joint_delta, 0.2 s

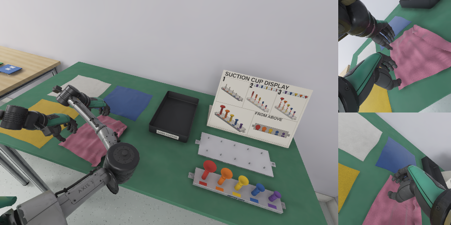R joints 86 45 -68 97 41 -91 75, 634 -222 33, 2 0 -100, 87 -50 2, 35, tips 15 22 125, 21 71 126, 4 72 125, -13 72 122, -28 74 109. L joints 124 8 -109 100 67 -57 79, 501 -140 36, 4 -2 -100, -90 44 -4, 34, tips 15 -22 124, 21 -72 125, 4 -71 125, -12 -72 121, -27 -74 109. Torso joints 161. Base. Camera 36 -489 619, 74 -10 -67, -4 -99 11

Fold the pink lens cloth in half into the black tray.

R492501497498493509503501t500500500i500500500m500500500r500499500l500500500 L491494495497488503508500t500500500i500499500m500500500r500501500l500500500
